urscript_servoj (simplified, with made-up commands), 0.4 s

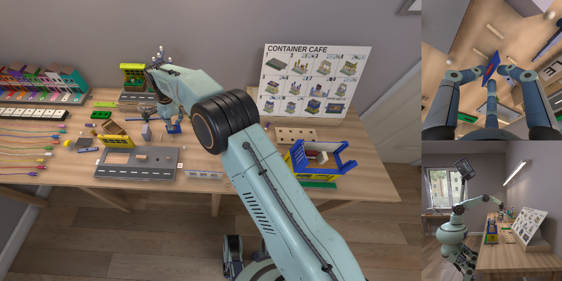R joints -36 57 49 -6 66 33, 519 401 823, 0 0 -100, 99 10 0, 24, tips 0 -20 147, 17 10 146, -17 10 147. Torso joints 214. Base. Camera 45 213 1448, 54 2 -84, 4 -100 0
servoj([-0.6334, 0.9915, 0.8588, -0.1098, 1.1541, 0.5675])
rq_move(213)
set_thumb([0.000, -0.020, 0.147])
set_index([0.017, 0.010, 0.146])
set_middle([-0.017, 0.010, 0.147])
set_torso([0.214])
set_base([0.000, 0.000, 0.0000])

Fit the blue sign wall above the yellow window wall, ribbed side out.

servoj([-0.6332, 0.9950, 0.8569, -0.1098, 1.1522, 0.5676])
rq_move(222)
set_thumb([0.000, -0.015, 0.147])
set_index([0.013, 0.008, 0.146])
set_middle([-0.012, 0.007, 0.147])
